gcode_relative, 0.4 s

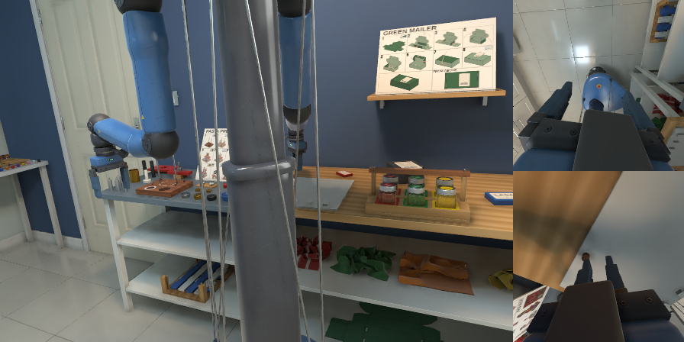R 496 -405 869, 0 -1 -100, -100 5 0, 27. L 345 375 946, 0 0 -100, 52 -86 0, 94. Base. Camera -925 283 1284, 91 -31 -26, -34 -94 -7

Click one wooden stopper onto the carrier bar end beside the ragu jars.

T1 G91 G1 X24.6 Y9.3 Z-14.4 A0.5 B0.2 C2.1 S27.2
